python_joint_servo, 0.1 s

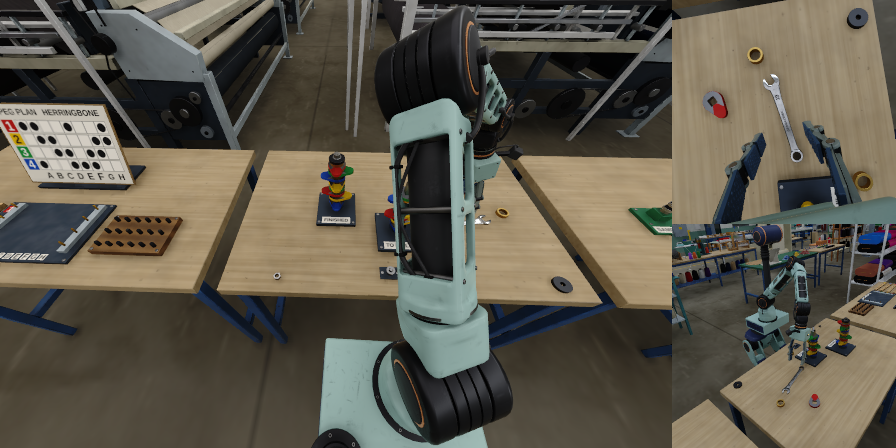R joints -19 41 -54 97 26 50 40, 516 -241 978, 3 -25 -97, -99 -15 1, 67. Torso joints 357. Base. Camera -4 139 1487, 62 3 -78, 5 -100 0
arm.servo_j([-0.324, 0.709, -0.946, 1.701, 0.451, 0.871, 0.694])
arm.gripper.move(0.067)
torso.move(0.357)
base.move(0.000, 0.000, 0.000)

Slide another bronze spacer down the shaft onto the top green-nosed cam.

arm.servo_j([-0.248, 0.802, -0.919, 1.658, 0.448, 0.723, 0.637])
